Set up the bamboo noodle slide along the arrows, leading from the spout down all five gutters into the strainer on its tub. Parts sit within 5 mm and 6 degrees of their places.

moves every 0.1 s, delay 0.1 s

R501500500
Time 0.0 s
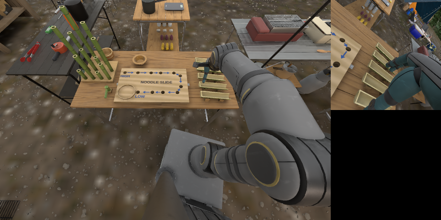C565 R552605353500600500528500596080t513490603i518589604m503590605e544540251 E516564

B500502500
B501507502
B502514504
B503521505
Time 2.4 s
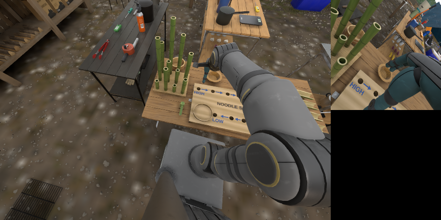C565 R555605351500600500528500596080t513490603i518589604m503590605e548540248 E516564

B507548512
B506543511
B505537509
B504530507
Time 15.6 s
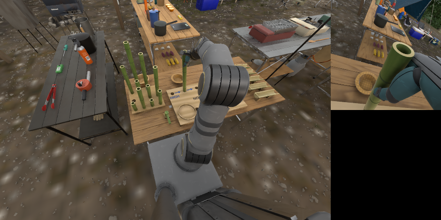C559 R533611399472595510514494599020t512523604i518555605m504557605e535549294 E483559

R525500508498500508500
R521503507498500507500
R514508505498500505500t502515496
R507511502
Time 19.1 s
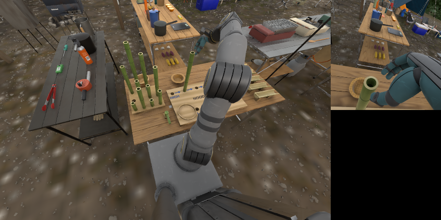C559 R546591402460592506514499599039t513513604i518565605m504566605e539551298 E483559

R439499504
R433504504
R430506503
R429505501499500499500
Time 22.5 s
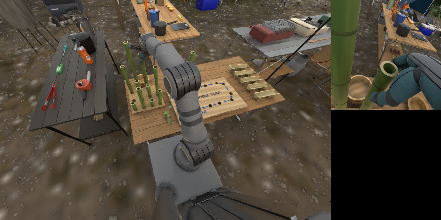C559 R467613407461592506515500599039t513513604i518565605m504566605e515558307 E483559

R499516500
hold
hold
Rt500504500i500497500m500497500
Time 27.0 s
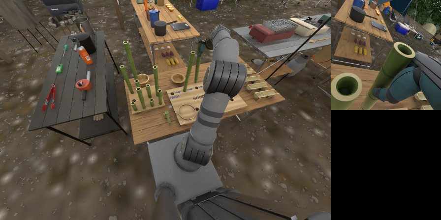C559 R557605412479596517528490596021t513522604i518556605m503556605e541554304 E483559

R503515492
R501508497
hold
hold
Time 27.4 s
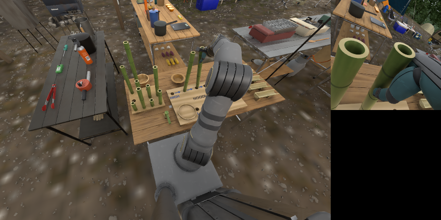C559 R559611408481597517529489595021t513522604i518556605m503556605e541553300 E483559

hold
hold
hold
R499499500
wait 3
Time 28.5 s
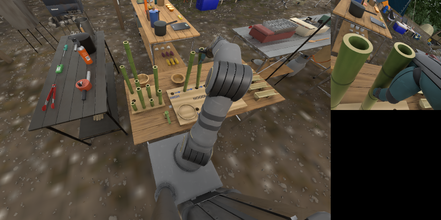C559 R559612407482597517529488595021t513522604i518556605m503556605e541552300 E483559

R501504500499500502500
R502502501498500505500
R501502501498500505500
R502502501499500504500
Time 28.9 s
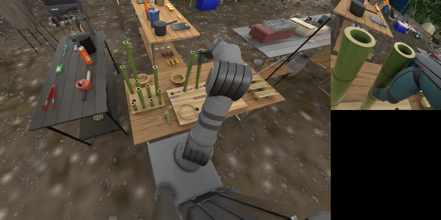C559 R559614407480597516529490595021t513522604i518556605m503556605e542553301 E483559

R507502502499500504500
R513500504499500505500
R519499506498500507500
R523499507498500508500
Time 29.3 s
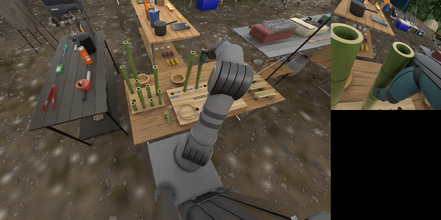C559 R561615408475596515529493595021t513522604i518556605m503556605e544554303 E483559

R523501507497500508500
R520504506498500507500
R513508504499500505500
R507511502
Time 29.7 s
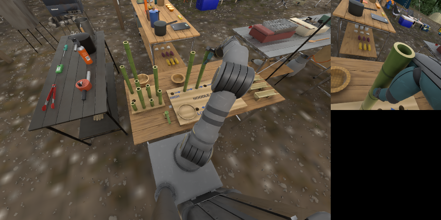C559 R568615410466593512530498595021t513522604i518556605m503556605e549558307 E483559

R502511501
R500509501t503516495i499489497
R500505500
hold
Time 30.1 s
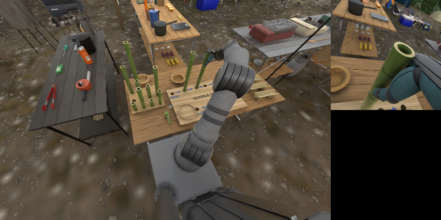C559 R569619411465593512530499595021t513522604i518556605m503556605e551560308 E483559

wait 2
Rt501512497i499491498m500496499
Rt500504499i500497499m500499499
Rt500499500i500501500m500501500
Rt500499500i500501500m500501500
Rt500499500i500502500m500502500
Rt500498500i500502500m500503500
Rt500494500i500506500m500506500
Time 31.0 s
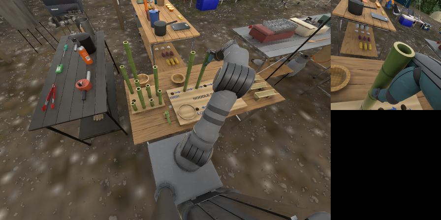C559 R569619410465593512530498595026t514520604i518558605m503558605e551560308 E483559

Rt500493500i500507500m500507500
Rm500506500
Rt499497500
hold
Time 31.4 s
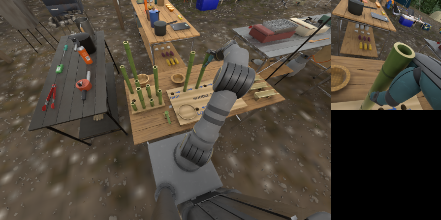C559 R569619410465593512530499595039t513513604i518565606m503565605e551560308 E483559

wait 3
R502490500
R503480500
R503467499
R500462500
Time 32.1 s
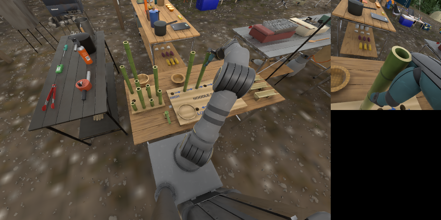C559 R570617410465593512530498595040t513513604i518566605m503566605e551559308 E483559

R493465503499498500500
R483472508499497500500
R469478514499494501500
R457482520500491501500
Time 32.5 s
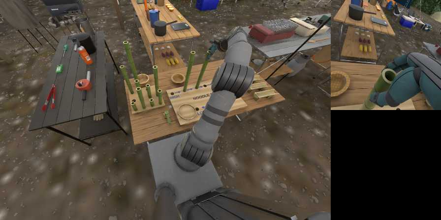C559 R568605411465593511528499596040t513513604i518566605m503566605e549559308 E483559

R446486524500487501500
R440490524500485500500
R437494517500484500500
R436497508500483501500
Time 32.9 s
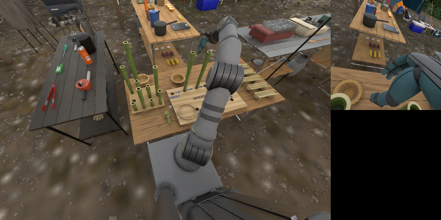C559 R554600417463593507518500598040t513513604i518566605m503566605e546562314 E483559

R435498495500483501500
R435499484500483501500
R435498475500483501500
R437498470500484501500
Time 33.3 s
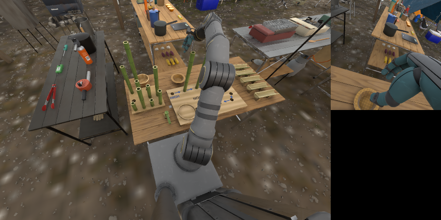C559 R530599418462593499496500600040t513513604i518566605m503566605e542562315 E483559

R438497466500485500500
R440497464500486500500
R441498463499486500500
R445500464499486501500
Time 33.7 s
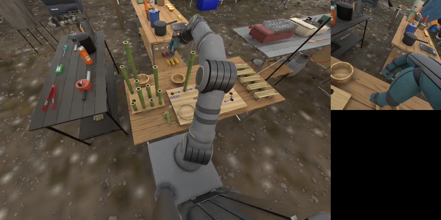C559 R508598407463592492478499598040t513513604i518566605m503566605e537556307 E483559

R452504468499486501500
R462509473499487501500
R474515481499490500500
R485518488500493500500
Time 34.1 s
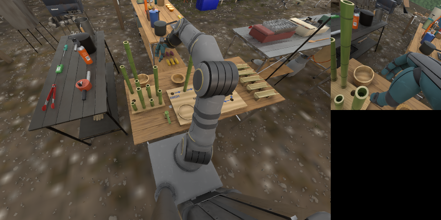C559 R491599395464592486463500593040t513513604i518566605m503566605e534552302 E483559

R494514495500496500500
hold
hold
R500500500
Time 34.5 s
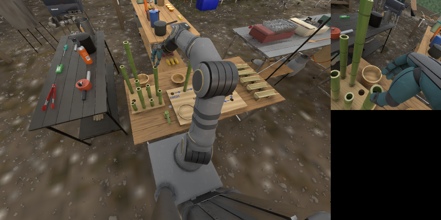C559 R487604392465592483457500590040t513513604i518566605m503566605e533552302 E483559

hold
hold
R502511501
R503524501
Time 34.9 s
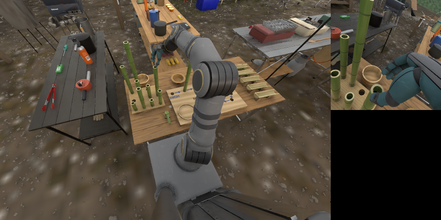C559 R487604392465592483457500590040t513513604i518566605m503566605e533552302 E483559

R503540501
R501550500e508507512
R501553500
R500549500
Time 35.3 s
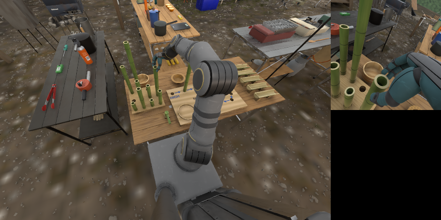C559 R488615392465592483456500590040t513513604i518566605m503566605e535554304 E483559

R499539499
R498528499
R499516499
hold
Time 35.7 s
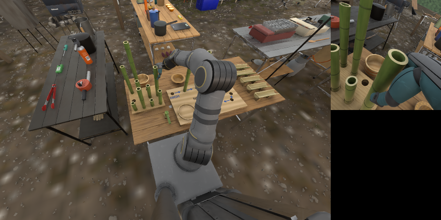C559 R488630392465592483457500590040t513513604i518566605m503566605e537556308 E483559

hold
Rt500504500i500497500m500497500
Rt500506500i500495500m500495500
Ri500495500m500495500
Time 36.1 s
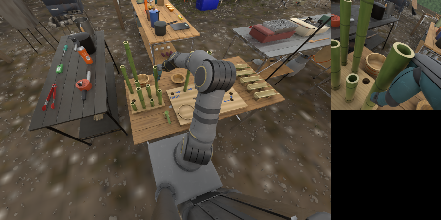C559 R487632392465592483457500590037t513514604i518564606m503564605e537557309 E483559

Rt500504500i500494500m500495500
Rt500504500i500494500m500495500
Rt500504500i500494500m500495500
Rt500504500i500494500m500495500
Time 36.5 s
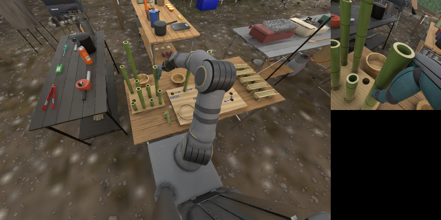C559 R487632392465592483457500590025t513520604i518557606m503558605e537557309 E483559

Rt500499500i500499500m500495500
Rt500503499i500497499m500499499
Rt501510498i499493498m500498499
Rt501517496i499490497m501497498
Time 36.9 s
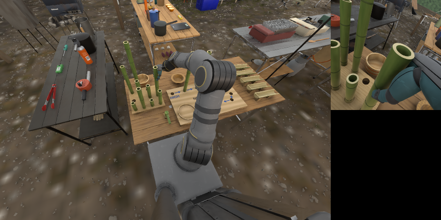C559 R487632392465592483457500590023t513519605i518555606m503555605e537557309 E483559

Rt501518495i499489496m501496498
Ri500488496m501495498
hold
hold
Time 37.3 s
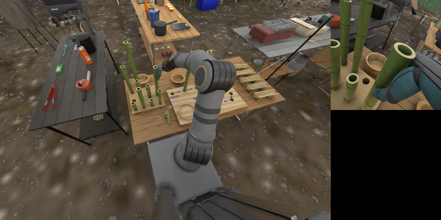C559 R487632392465592483457500590021t513521604i518555605m504555605e537557309 E483559

R500490501
R500481501
R502473500500501501500
R505470499500502501500
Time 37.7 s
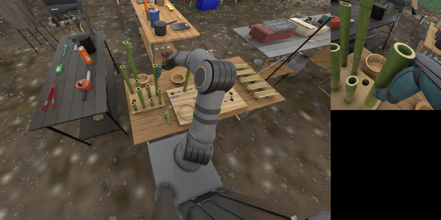C559 R487629392465592483457500590021t513522604i519554605m504555605e537556308 E483559

R513472496500506501500
R523475494500509502500
R537481490501513502500
R549486487501515503500
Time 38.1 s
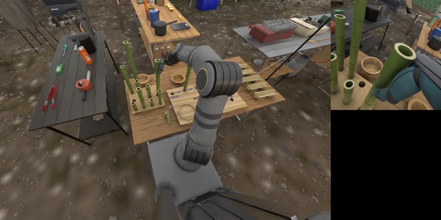C559 R491620391463592485462500592021t513522604i519554605m504555605e536553302 E483559

R559492484501516503500
R564495483501516503500
R566498483501516503500t503516496i498489497
R567499485501516502500
